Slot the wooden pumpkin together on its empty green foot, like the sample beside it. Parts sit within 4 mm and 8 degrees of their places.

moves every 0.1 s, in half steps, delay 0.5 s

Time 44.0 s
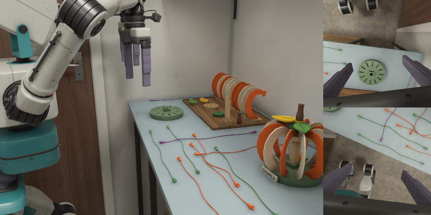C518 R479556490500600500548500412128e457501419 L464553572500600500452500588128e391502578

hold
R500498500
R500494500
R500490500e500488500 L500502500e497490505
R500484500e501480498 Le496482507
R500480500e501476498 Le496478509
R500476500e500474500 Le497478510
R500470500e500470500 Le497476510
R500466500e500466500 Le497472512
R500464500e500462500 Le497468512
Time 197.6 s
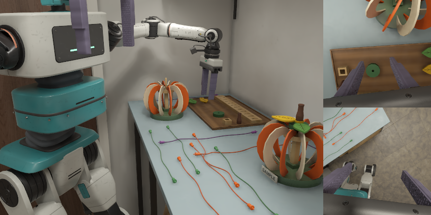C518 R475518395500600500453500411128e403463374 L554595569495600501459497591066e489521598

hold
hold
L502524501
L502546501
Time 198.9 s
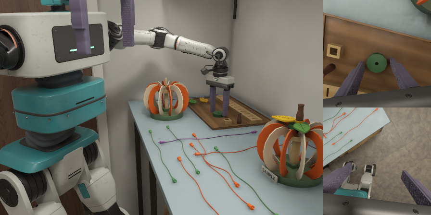C518 R475518395500600500453500411128e403463374 L562613568500600500442500582066e494528594

hold
L500500500500500500460
L501500498500500500490
L501500498500500500490
L500500500500500500490
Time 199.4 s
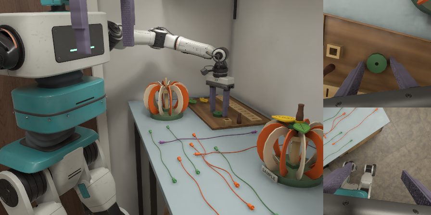C518 R475518395500600500453500411128e403463374 L562612568500600500442500582051e494528594

hold
hold
hold
hold
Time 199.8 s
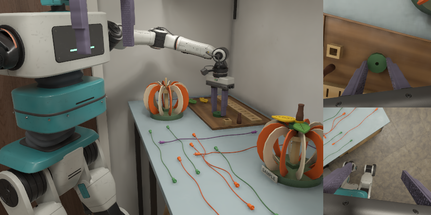C518 R475518395500600500453500411128e403463374 L562612568500600500442500582047e494529594

L500480500500498500500
L495460502500492500500
L472440507500478500500
L448428510500464500500
L430422515500452500500
L421420517499446502500e430428530
L415420519498444504500e422430524
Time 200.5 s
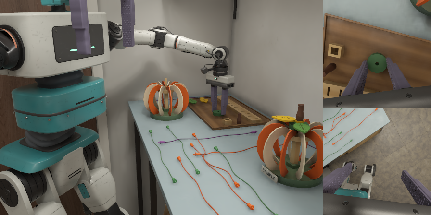C518 R475518395500600500453500411128e403463374 L562610568500600500441500581047e493528594

L414422521499444502500e416430517
L411424519499444502500
L410426516499444502500
L403436513499444502500
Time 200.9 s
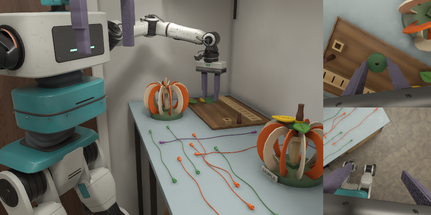C518 R475518395500600500453500411128e403463374 L550594571501600501420500560047e484515600

L398448508497444501500
L402462505497446501500
L413474504499454502500e409478482
L437490505499466502500e436502491
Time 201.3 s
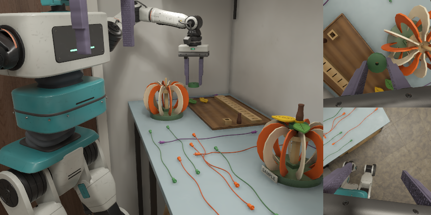C518 R474518395500600500453500411128e403463374 L529575576501600501402501517047e460496604

L462504504499476502500e462518501
L484508501499486502500e487516505
hold
L500500500
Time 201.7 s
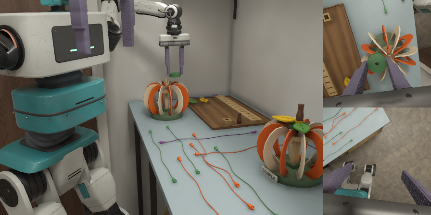C518 R474518395500600500453500411128e403463374 L508566577501600501402501479047e438488601

hold
hold
L497502501
L494506504
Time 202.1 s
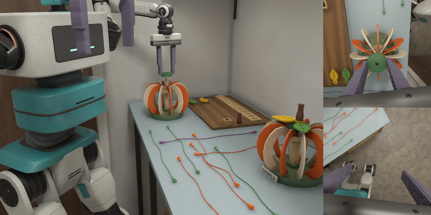C518 R475518396500600500453500411128e403463374 L503567578500600500405500467047e432490601

L495510502
L497510501
L500510500
L500512500
L500512500
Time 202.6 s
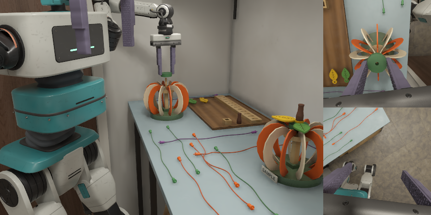C518 R475518395500600500453500411128e403463374 L503567578500600500405500467047e432490601

L500510500
L500510500
L500512500
L500512500
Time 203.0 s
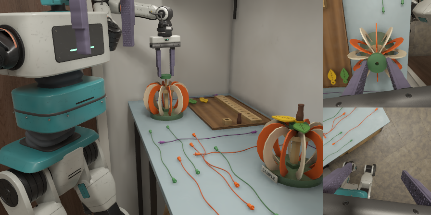C518 R475518395500600500453500411128e403463374 L503569578500600500405500467047e432491601

L500512500
L500512500
L500510500
L500510500
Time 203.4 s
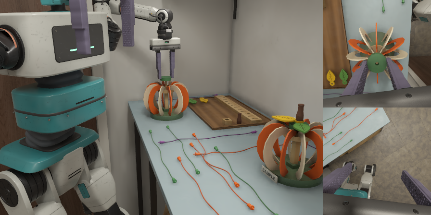C518 R475518395500600500453500411128e403463374 L502572578500600500405500467047e432491602

L500512500
L500512500
L500510500
L500510500
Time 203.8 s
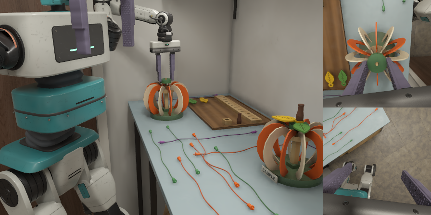C518 R475518395500600500453500411128e403463374 L502575578500600500405500467047e433491602

L500508500
hold
hold
L500500500500500500510
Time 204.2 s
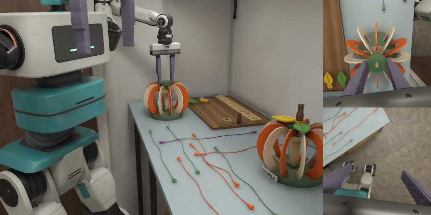C518 R475518395500600500453500411128e403463374 L502577578500600500405500468047e434491602

L500500500500500500508
hold
hold
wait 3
L500490500
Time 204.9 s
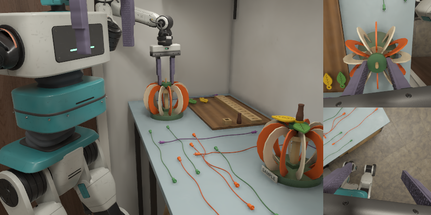C518 R475518395500600500453500411128e403463374 L503578578500600500405500468047e434492602

L502472501500498500500
L508458511499486502500
L520454523496470503500
L534464535496456503500
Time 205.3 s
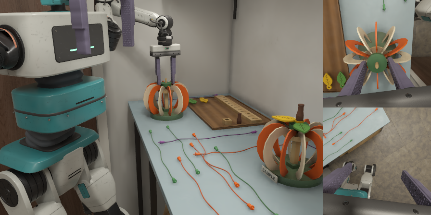C518 R475518395500600500453500411128e403463374 L503578578500600500405500468055e434492602

L548484543499448502540
L561508552499438502540e554502508
L574528563499428502540e565512512
L575546570500424500530
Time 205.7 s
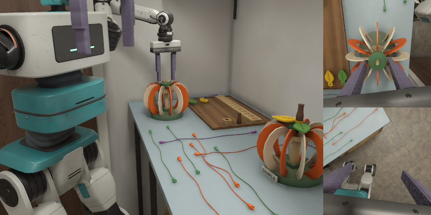C518 R474518395500600500453500411128e403463374 L503573579500600500407500463055e433490602

L572558571503424499500
L561568572503430499500
L549578573505438498500
L538580572505444498500
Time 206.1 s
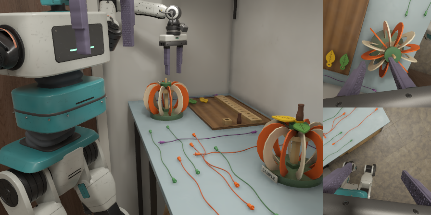C518 R474518395500600500453500411128e403463374 L513569588498600498428497431070e441489602

L534576568505448498500
L525564554505458498500
L516548535505470498500
L507528517503482499500
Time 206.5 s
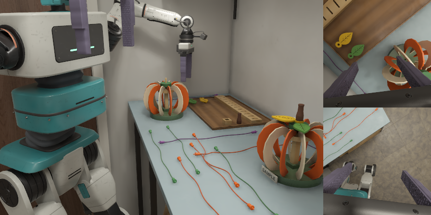C518 R475518395500600500453500411128e403463374 L530583605499600497482496402100e460495604

L504510506
hold
hold
L500504500
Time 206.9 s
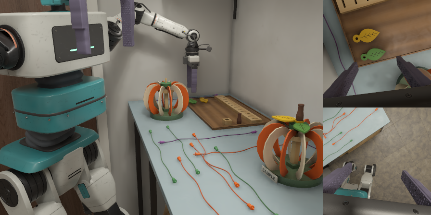C518 R475518395500600500453500411128e403463374 L536597617500600499515499401100e468501604

L498524499
L496546498
L501552498
L501548498
